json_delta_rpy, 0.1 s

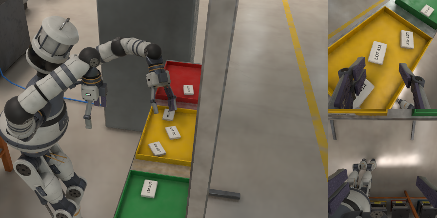R 324 -245 1162, 0 0 -100, 0 -100 0, 120. L 538 -42 1087, 32 -56 -77, -77 -62 14, 65. Camera 706 -1255 1972, -11 80 -59, 99 16 4

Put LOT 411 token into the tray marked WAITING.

{"left": {"position": {"x": 8.5, "y": -7.2, "z": -2.8}, "rotation": {"roll": 2.8, "pitch": -2.3, "yaw": -3.5}}}
